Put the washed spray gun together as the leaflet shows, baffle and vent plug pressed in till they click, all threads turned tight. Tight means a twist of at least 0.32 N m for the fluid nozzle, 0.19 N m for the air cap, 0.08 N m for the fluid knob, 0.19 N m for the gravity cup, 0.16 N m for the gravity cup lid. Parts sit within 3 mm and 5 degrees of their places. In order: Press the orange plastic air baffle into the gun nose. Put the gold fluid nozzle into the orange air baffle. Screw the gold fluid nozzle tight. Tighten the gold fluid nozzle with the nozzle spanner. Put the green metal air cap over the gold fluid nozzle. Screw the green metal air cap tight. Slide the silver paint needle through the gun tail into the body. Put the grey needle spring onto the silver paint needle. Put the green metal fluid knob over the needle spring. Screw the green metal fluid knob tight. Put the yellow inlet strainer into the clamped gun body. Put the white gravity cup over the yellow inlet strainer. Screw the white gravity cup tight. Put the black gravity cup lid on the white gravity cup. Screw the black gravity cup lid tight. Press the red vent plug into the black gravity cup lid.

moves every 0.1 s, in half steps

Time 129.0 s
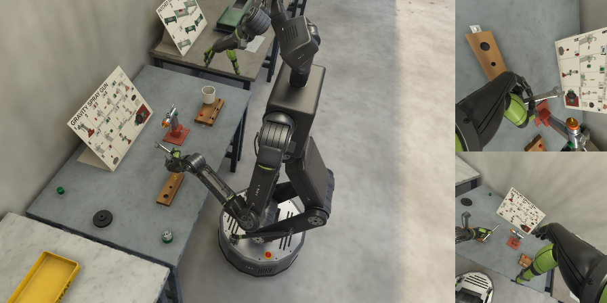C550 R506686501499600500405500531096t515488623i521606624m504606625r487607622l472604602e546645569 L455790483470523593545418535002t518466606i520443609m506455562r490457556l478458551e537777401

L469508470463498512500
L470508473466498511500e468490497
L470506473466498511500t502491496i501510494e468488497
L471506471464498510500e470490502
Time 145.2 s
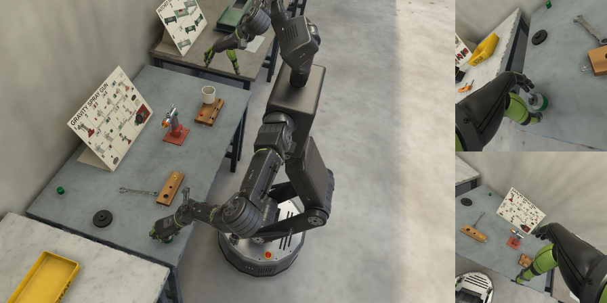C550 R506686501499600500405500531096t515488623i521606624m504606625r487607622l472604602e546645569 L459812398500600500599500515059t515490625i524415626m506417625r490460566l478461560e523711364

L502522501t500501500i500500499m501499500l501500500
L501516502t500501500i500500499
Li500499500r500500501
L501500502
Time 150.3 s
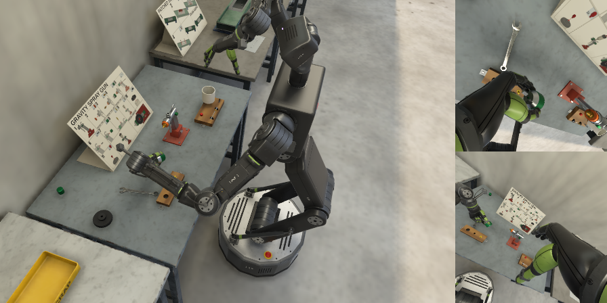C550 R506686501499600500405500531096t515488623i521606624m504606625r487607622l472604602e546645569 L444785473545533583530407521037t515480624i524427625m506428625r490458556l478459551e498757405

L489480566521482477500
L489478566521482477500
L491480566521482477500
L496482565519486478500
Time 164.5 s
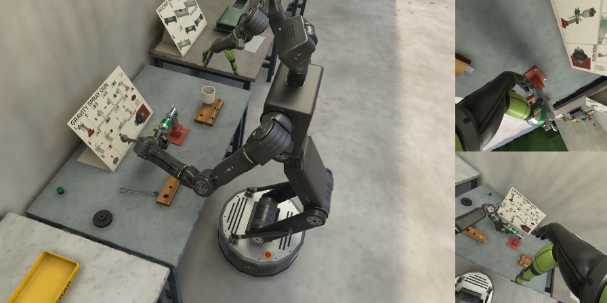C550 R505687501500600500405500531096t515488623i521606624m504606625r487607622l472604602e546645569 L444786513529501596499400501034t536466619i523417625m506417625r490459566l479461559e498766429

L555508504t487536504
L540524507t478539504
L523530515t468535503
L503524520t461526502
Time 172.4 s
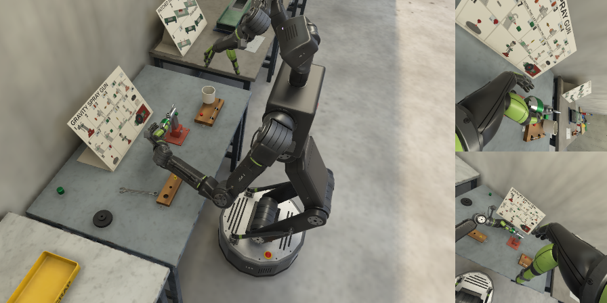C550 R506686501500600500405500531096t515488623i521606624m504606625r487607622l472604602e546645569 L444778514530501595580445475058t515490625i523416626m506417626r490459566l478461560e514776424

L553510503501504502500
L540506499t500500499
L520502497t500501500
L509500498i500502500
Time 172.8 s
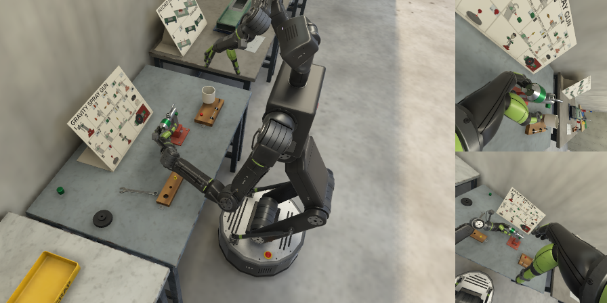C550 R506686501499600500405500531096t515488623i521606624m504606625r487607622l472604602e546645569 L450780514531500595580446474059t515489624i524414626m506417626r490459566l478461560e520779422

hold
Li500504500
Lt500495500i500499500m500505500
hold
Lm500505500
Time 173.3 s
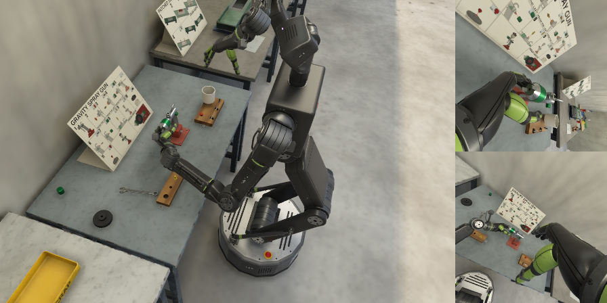C550 R506686501500600500405500531096t515488623i521606624m504606625r487607622l472604602e546645569 L451780514531500595580446474056t515487625i524413626m506420626r490459566l478461560e520779422

Lt500496500m500506500
Lt500496500m500506500
Lm500506500
Lt500496500m500500499
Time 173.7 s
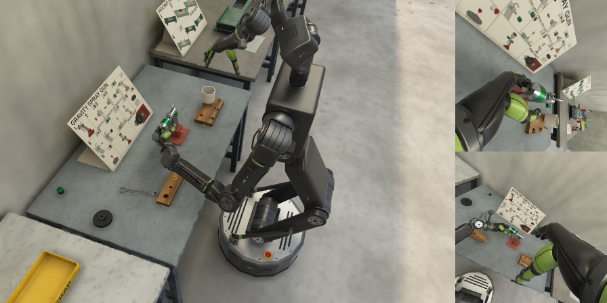C550 R506686501499600500405500531096t515488623i521606624m504606625r487607622l472604602e546645569 L451780514531500595580446474047t515482625i524413626m506426626r490459566l478461560e520779422

hold
Lt500496500
Lt500496500
Lt500496500
Lt500496500
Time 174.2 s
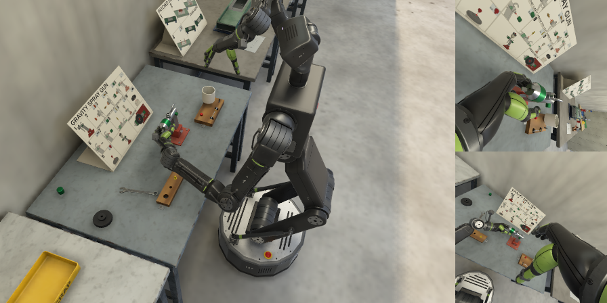C550 R506686501499600500405500531096t515488623i521606624m504606625r487607622l472604602e546645569 L451780514531500595580446474043t515476625i524412625m506425625r490459566l478461560e520779422

Lt500496500
Lt499496500
Lt499496500
Lt500496500
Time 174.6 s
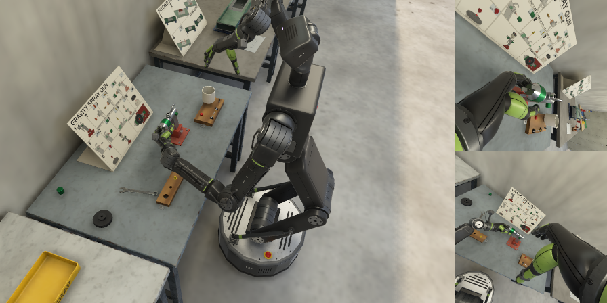C550 R506686501500600500405500531096t515488623i521606624m504606625r487607622l472604602e546645569 L451780514531500595580446474038t515471625i524412625m506425625r490459566l478461560e520779422

Lt500496500
Lt500497500
Lt500496500
Lt500496500
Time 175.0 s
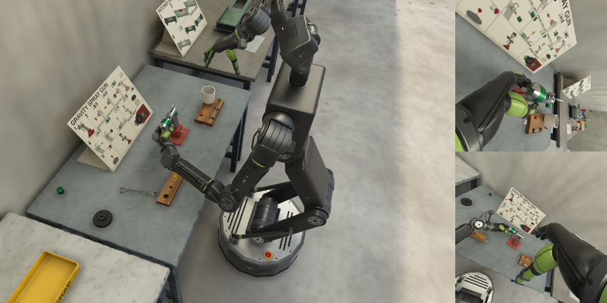C550 R506686501500600500405500531096t515488623i521606624m504606625r487607622l472604602e546645569 L451780514531500595580446474033t515467625i524412625m506425625r490459566l478461560e520779422

Lt500496500
Lt500499499
Lt501494497i500504500m500504499r500500499l500500499
Lt501489496i500507500m500506499r500500497l501500497
L502498501504500516500t501488496i499508500m500507499
L502496501512500545500t502489496r500500497l501499497
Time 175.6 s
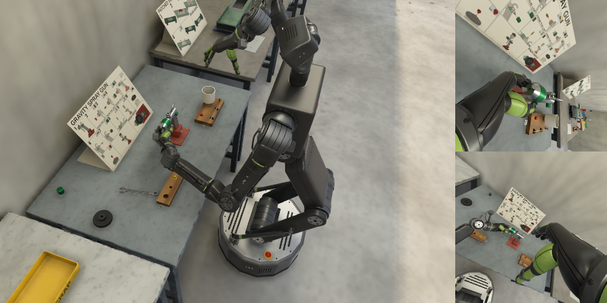C550 R506686501500600500405500531096t515488623i521606624m504606625r487607622l472604602e546645569 L451780514532501595582450473027t514463623i524414625m506427625r490459563l479461557e521779422

L502494501516500553500t503488496i500508500m500506498r500500497
L500492500511500532500t502488496i501510500m500506498l500500498
Lt501487495i502512499r500500497l500500498
Ll500500498
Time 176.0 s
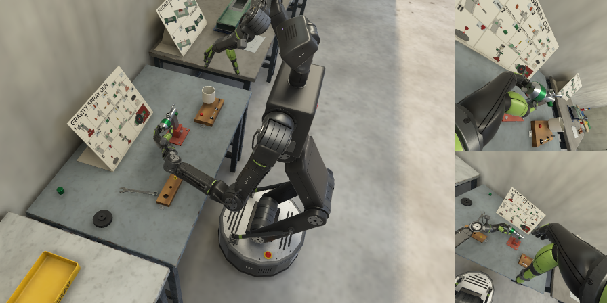C550 R506686501500600500405500531096t515488623i521606624m504606625r487607622l472604602e546645569 L451781514532501595591472470025t516461623i521413625m506430624r490460561l479460555e525781424

Lt500487495r500499497l500499498
Li502513500l500499498
Ri501500500r500494501l500499500 Lt500487495r499499498l500499498
Ri502500500m501500500r500467498l502482507
Rm502500500r502439474l505451500
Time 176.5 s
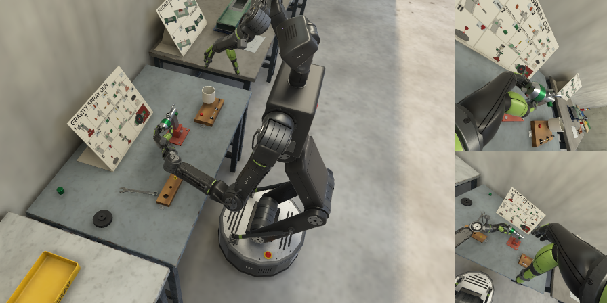C550 R506686501500600500405500531096t515488623i522605624m504606625r487594623l472599605e546645569 L451781514532501595591472470025t515461623i522413625m505430624r490458557l478459552e525781424

Rm502500500r502446453l507438474 Lt500487495r500499499l500499499
Ri501500500r504472453l505458452
Rl503486463
Rr500499492l500502483
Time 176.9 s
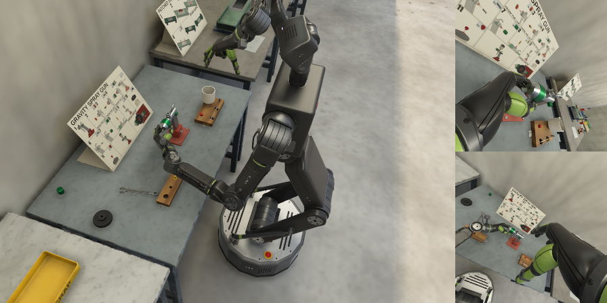C550 R506686501500600500405500531096t515488623i524605624m506606625r490540571l478538565e546645569 L451781514532501595591472470025t515461623i522413625m505430624r490458556l478458551e525781424

Rr500500498l500501496
Rr500501496l501500497
R501500502
R497502503498498499500r500500498 Lt499488496r500499500
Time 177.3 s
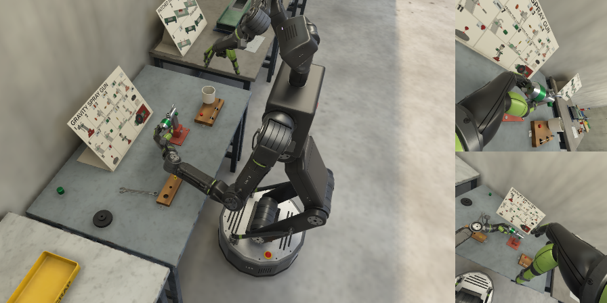C550 R506687501500600500405500531096t515488623i524605624m506606625r490540567l479539560e546645569 L451781514532501595591472470025t515461623i522413625m505430624r490458556l478458551e525781424

R492504506496496501500r500500499e487518517
R486506511494494500500e481526524
R481508515492494500500e477530531
R476510518489494501500e473536534
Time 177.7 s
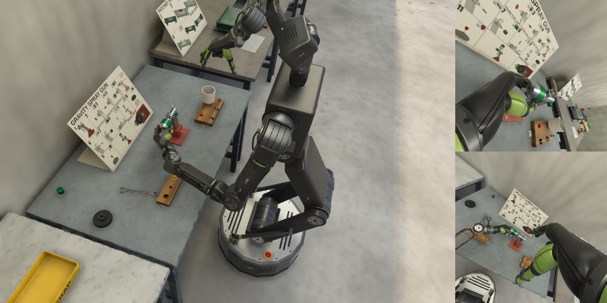C550 R502688503500600495404501527096t515488623i524605624m506606625r490540566l479539560e543649573 L451781514532501595591472470025t514461623i522413625m505430624r490457556l478458551e524781424

R471516521489494501500e472546540
R468522524487492500500e473556542
R465524527487492502500e474564547
R461528533486494504500e475572551
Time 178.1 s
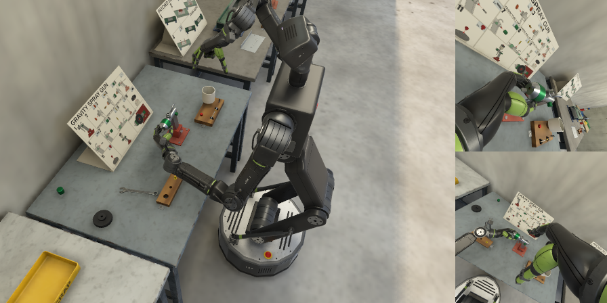C550 R495692507500599487403503522096t515488623i524605624m506606625r490540566l479539560e537661583 L451781514532501595591472470025t514461623i522413625m505430624r490457556l478458551e524781424

R458534538484496504500e479578552
R458542544484496504500e484586554
R459548548486498506500e491594554
R460554553488500507500e498600551
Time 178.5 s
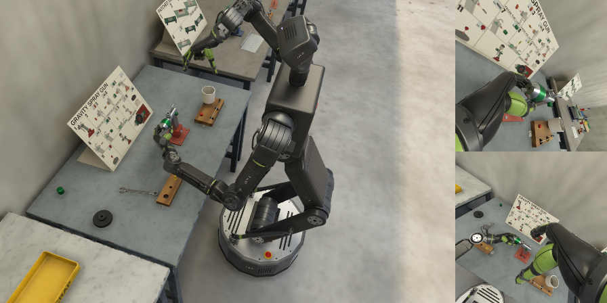C550 R484702517497597475402502519096t515488623i524605624m506606625r490540566l479539560e534679594 L451781514532501595591472470024t513461623i522413625m505430624r490457556l478458551e525781424

R463562556490502507500e507600548
R466566561490504507500e518602547
R472574567492506506500e527602543
R480578569496508507500e534598539 Lt504490496i502513499m501505498
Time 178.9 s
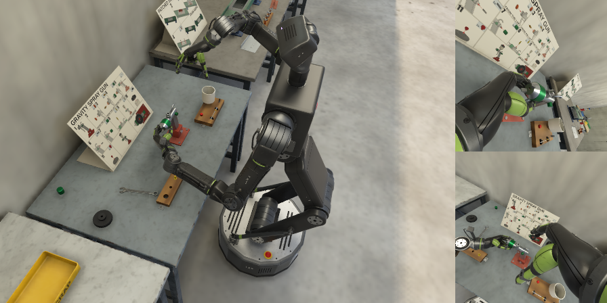C550 R476717530492594468402499521096t515488623i524605624m506606625r490540566l479539560e538701604 L451781514532501595591472470022t511459622i522413625m505430624r490457556l478458551e525781424

R486580569500510508500e541592531 Lt505490497i502513499m501505498
R494584571502510507500e552586530
R502584571507510504500e557578527 Lt506486495i500511500
R510584572510510503500e560570522 Lm501505499
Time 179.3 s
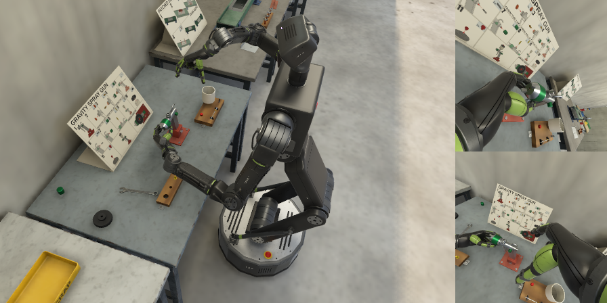C550 R473733544486594469404494527096t515488623i524605624m506606625r490540566l479539560e549719611 L451781514532501595591472470022t511459623i523414625m505431624r490457556l478458551e525781424

R517582570512508503500e565562519 Li500512500
R525576565514508502500e566550517
R530572563516506501500e565544513
R533566558516506501500e564536510
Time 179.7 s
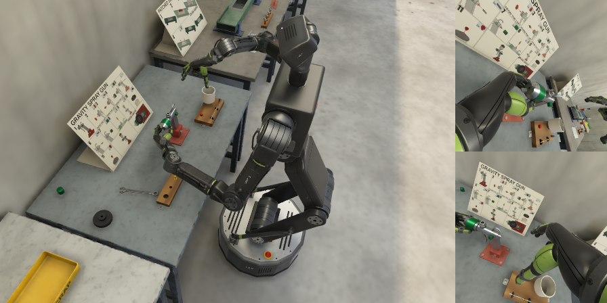C550 R478753562482597481406489532096t515488623i524605624m506606625r490540566l479539560e563731614 L451781514531501595591472470022t511458622i522413625m505430625r490457556l478458551e525781424

R535560552516504501500e558526507
R536552548517502499500e555520505
R536544542517502499500e549514504
R536540535515502498500e541508502
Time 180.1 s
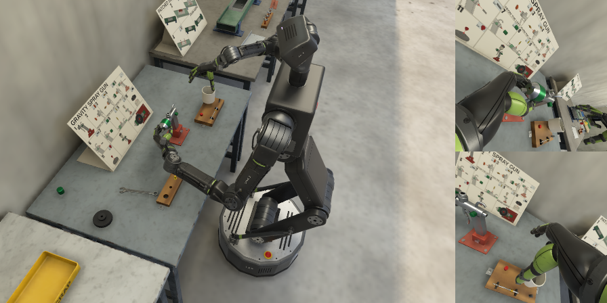C550 R485765573483598493407486533096t515488623i524605624m506606625r490540566l479539560e576735616 L451781514531501595591472470022t511458622i522413625m505430625r490457556l478458551e525781424

R533532530515500498500e535504502
R528524525513500498500e529504502
R522518519511500497500e522504502
R518512511507498498500e515500500
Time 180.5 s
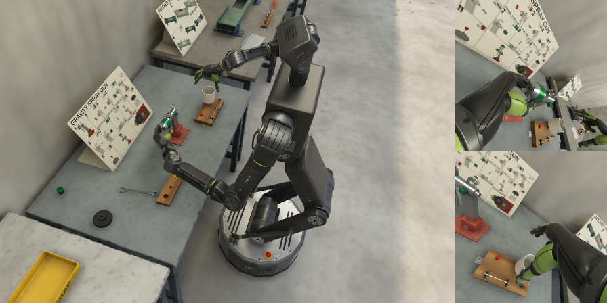C550 R491771579485599503406485532096t515488623i524605624m506606625r490540566l479539560e583736616 L451781514531501595591472470022t511458622i522413625m505430625r490457556l478458551e525781424

R512508508504498499500e512498501
R510504503e504500499
hold
hold
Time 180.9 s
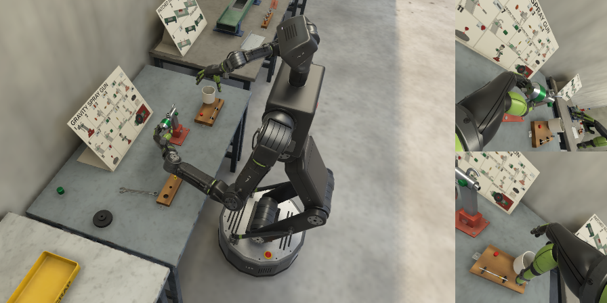C550 R492773581485599504406485531096t515488623i524605624m506606625r490540566l479539560e585735616 L451781514531501595591472470022t511458622i522413625m505430625r490457556l478458551e525781424

hold
hold
R503496497
R505494497
R505494497
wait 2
L502496499500500500500
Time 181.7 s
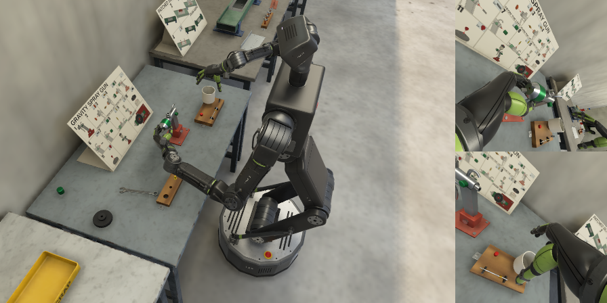C550 R492772580485599504406485531096t515488623i524605624m506606625r490540566l479539560e585735616 L451781514531501595591472470022t511458622i522413625m505430625r490457556l478458551e525781424

hold
hold
L502496499
L502498499500500500500
hold
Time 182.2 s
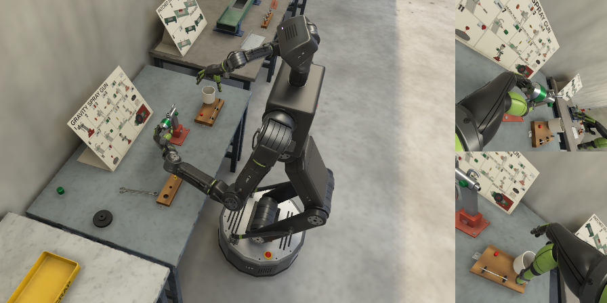C550 R492772581485599504406485531096t515488623i524605624m506606625r490540566l479539560e585735616 L451781514531501595591471471021t511458622i523414626m505431624r490457556l478458551e524781424

hold
hold
L502498499500500500500
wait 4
R502498499t500501500m500499500 Lt503493498i500506500m500502499
R505500497i500498501m500499500 Lt500501500i499500500m500499500
R505504497t500508502i500494502m500496501r500500499l500501499 Lt500502500i500498500m500498500
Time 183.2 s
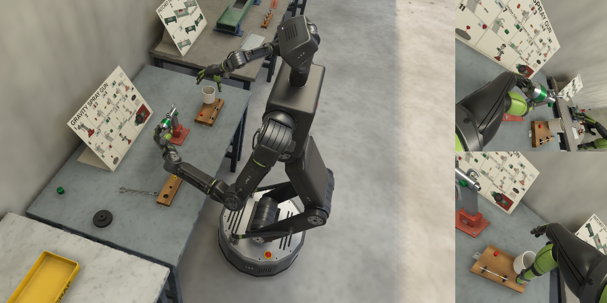C550 R493773580485599504406484531096t515489623i524605624m506606625r490540566l479539560e585735616 L451782514531501595591471471022t511459623i523413626m505431624r490457556l478458551e524781424

R507508498t500504501i500496501m500495500r500500499 L502496499t500501500i500499500m500499500
R507510498t500512503i500495502l500500499 L501492498501500502500t501502500i500498500m500498500
R507510496t500502500i500498499m500497499r500500501l500500501 L500488500503502505500t501501500i500499500m500499500
R507510496t500509501i500497500m500496500r500500499l500499500 L496486501t502522501i500492500m501490500r500502504l500502503
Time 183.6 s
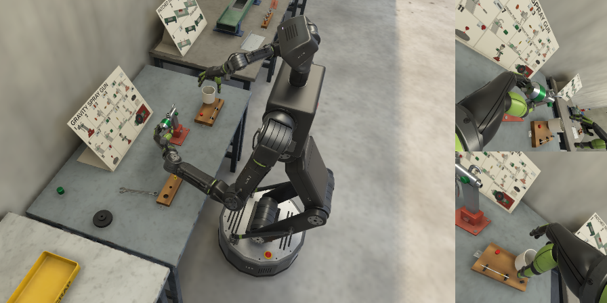C550 R494775580485599504406484531088t515497625i524599626m506601625r490540566l479539559e587736616 L451781514531501595591472470026t511461623i523410626m505429624r490457556l478458551e524781424

R507510496502502501500t501522501i499491502m500489501r500500497l500500498 L493488502501500502500t504526501i501493500m502490501r500501504l500501503
R507512496t500501500i500499500m500497500r500501500l501500500 L491488502t503525501i501494500m502486501r500503504l501502506
R507512496t500512500i500491501m500491500r500500499l500501499 L491492502i500497500m503488500r500501505l500500503
R507510498t500490498i501503498m500500499r500500502l500500501 L491498502i500501500r500501505l500500503
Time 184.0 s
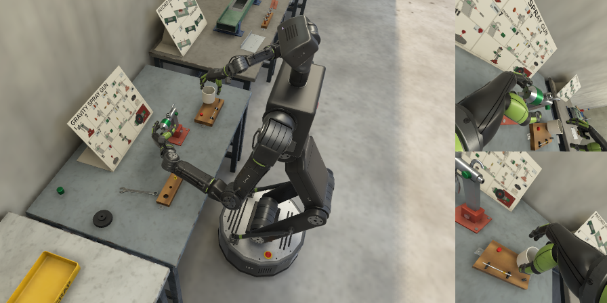C550 R495778580485599505406484531069t515508626i523593627m506593626r490541565l479539559e587737616 L449779515532501595592474470066t514489624i524402626m507413625r490460561l478460556e522781425

R507510498t500493498i500501499m500497500l500500501 L494500500t501503500i500504500m500499500r500499503l500500502
R507512498t500493499i500502499 L495498496i500507500m499504500r500500502
R507512496t500501499i500497499m500496500 L494496492i500508499r500500502
R507510496 L491498481i500508500l501500501
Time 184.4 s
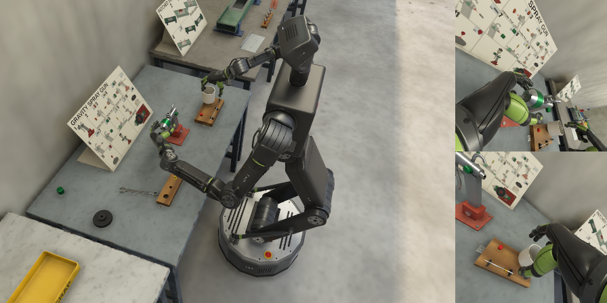C550 R496781580485599505406484531072t515504625i524592626m506589625r490540566l479539559e589737616 L447779515532501595592473470065t515491624i524410625m507414625r490460565l478460558e521780426

R506510495t500503500i500496500m500495500 L490498470m500501500
R506512495t500504500i500494500 L489498459l500501501
R507512496t500513500i500493501m500494500r500500499l500500499 L489496453499502502500l500501501
R507510496t500503500i500496500m500497500r500499500l501500500 L488494457496504507500
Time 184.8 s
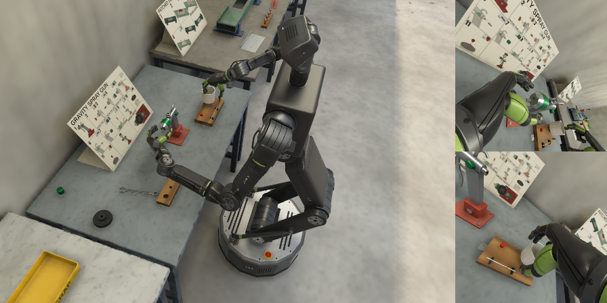C550 R497784579485599505406484531059t515510625i524585625m506584625r490540566l479539559e590738615 L444779507532502595592474470062t515492624i524415626m507414625r490460566l478461559e520779422

R507510496t500503500i500495500m500496500r500500501 L491490466493508510500
R507510496t500501500r500500501l500500501 L497484476491512518500
R507512498t500506500m500497500r500501500l499500500 L500480485487516523500
R507512498t501523496i499489499m500489497r500500497l500500498 L503478490484518527500
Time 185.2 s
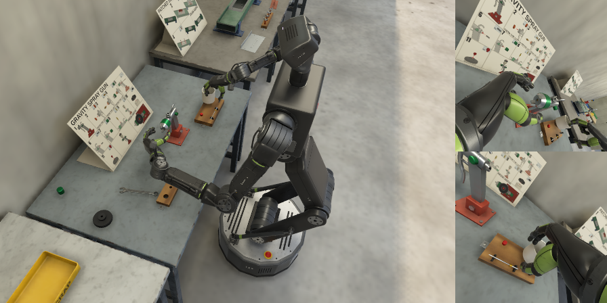C550 R499787578485599505406484531050t515515625i524581625m506580625r490540566l478539560e591739615 L443777502539513591591483463062t515492624i524415626m507414625r490460566l479461560e516776419

R507512498t500504500i500495500m500495500r500500499l501500500 L504478495481518528500
R507510496t500499500i500499500m500500501r500500501 L504478495483518529500
R507510496t500505499i500496499m500497500r500500499l500500499 L504478495483518529500
R507512496t499500500i500496500m500497500r500500501l500500501 L504478495483518529500
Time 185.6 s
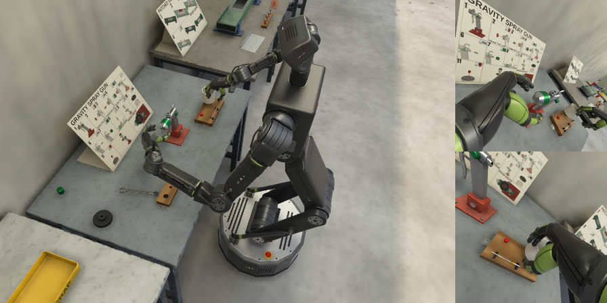C550 R500789578485599505406484532038t515522624i523575625m506575625r490540566l479539559e592739615 L444774500545530584589495454062t515492624i524415626m507414625r490460566l479461560e510772416

R507512498t500511498i500494499m500493498r500500499l500500499 L506476495481520528500
R507512498t500498501i501498501m500497501r500500501l500500501 L506478495481520528500
R507510498t501506499i500497500m500497500r500500499l500500499 L506478495484518527500
R507510496t502520494i499489498m500490497r500500498l500500498 L506478495484518527500
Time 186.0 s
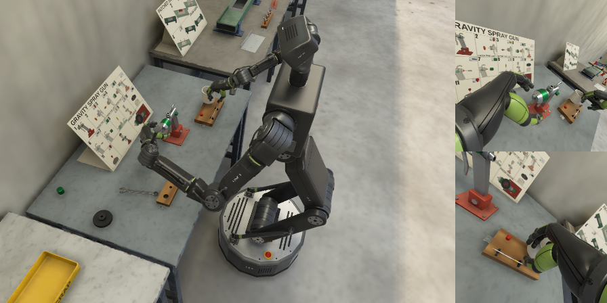C550 R501793578485599505406484531025t515529623i524569625m506568625r490540565l479539559e593740614 L444770499548553570580508440062t515492624i524415626m507414625r490460566l479461560e504767415

R507512496t500501501i500496500m500496500r500500501l500500501 L506476495483520529500
R507518498t499494502m500500501 L507478496483520529500
R507524498t500501500i500498500m500498500r500501500l501500500 L507478496481518528500
R504530499t499497501i500499500m500499501r500500501l501500500 L507478496481518528500
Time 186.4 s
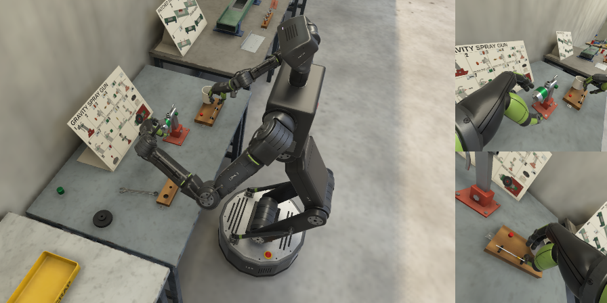C550 R502797577485599505406484531016t516533623i523564625m506564624r490540566l479539559e594742613 L445766498544571555567515428062t515492624i524415626m507414625r490460566l479461560e499762414

R503532497t500508498i499496499m500496499r500500499l500500499 L507478496483518529500
R503526497t499495502i500502501m500502501r500500501l500500501 L507478498483520529500
R502516499i501501501m500501501 L507478496483520529500
L507478496484518527500
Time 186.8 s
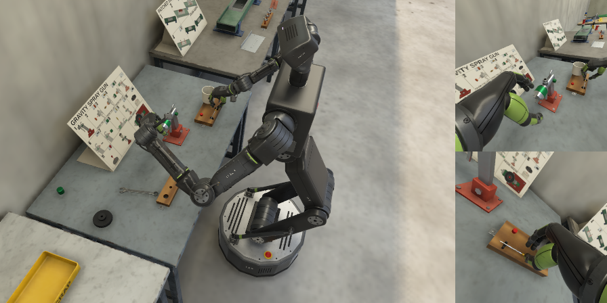C550 R502803577485599505406484531015t515533624i523563625m506563625r490540566l479539560e594744612 L446762497534585540552518417062t515492624i524415626m507414625r490460566l479461560e494757413

L509480496484518527500
R500498500t500499500 L509480496481518528500
L507480496481518528500
L507480496483520529500
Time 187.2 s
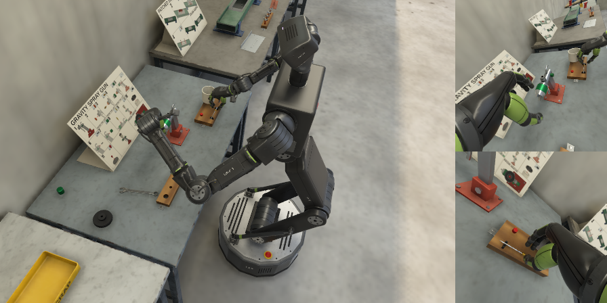C550 R502803577485599505406484531017t515531624i524563626m506563626r490540566l479539560e594744612 L447759495519595524537516408062t515492624i524415626m507414625r490460566l479461560e490752413

L509482496483520529500
L509482496483518529500
L510480495484518527500
L510482495485518523500
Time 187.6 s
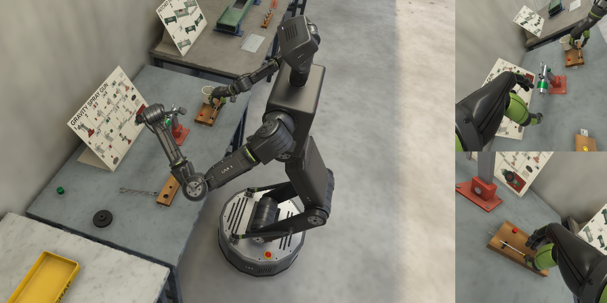C550 R502803577485599505406484531017t515531624i524563626m506563626r490540566l479539560e594744612 L448755494501599511520511403062t515492624i524415626m507414625r490460566l479461560e488747413

R502498499 L507486496486514521500
L507490498491510516500
L505492497495506511500
hold
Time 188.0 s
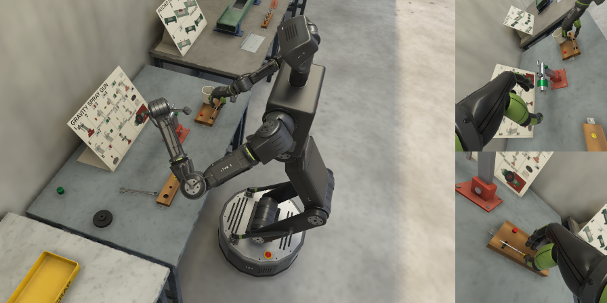C550 R502803577485599505406484531017t515531624i524563626m506563626r490540566l479539560e594744612 L448753494489599504511505401062t515492624i524415626m507414625r490460566l479461560e486745413

hold
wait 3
R500498500
hold
hold
